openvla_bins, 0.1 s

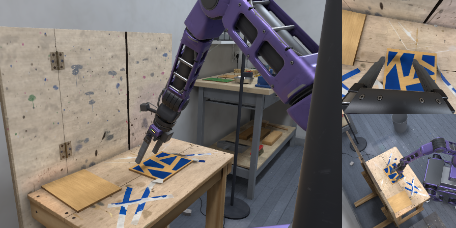R -80 139 939, -39 76 52, 56 -25 79, 80. Camera 436, 1 -96 -26

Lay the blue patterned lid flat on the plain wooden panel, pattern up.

120 126 142 127 127 130 255
